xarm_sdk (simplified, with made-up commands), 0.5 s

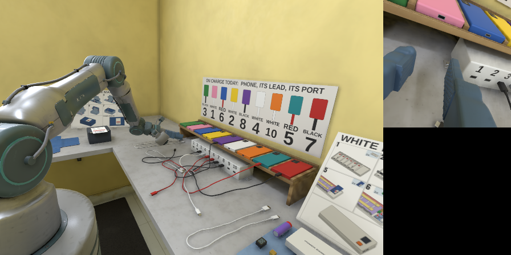R 461 647 68, 94 13 -32, 17 -98 13, 40. Base. Camera 303 -360 426, 21 94 -28, 98 -20 4
arm.set_servo_cartesian([461.0, 647.1, 67.7, 158.0, -70.1, 30.9])
arm.set_gripper_position(380)
base.move(0.0, 0.0, 0.0)

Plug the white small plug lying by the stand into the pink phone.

arm.set_servo_cartesian([452.6, 703.1, 48.4, 157.4, -70.4, 35.0])
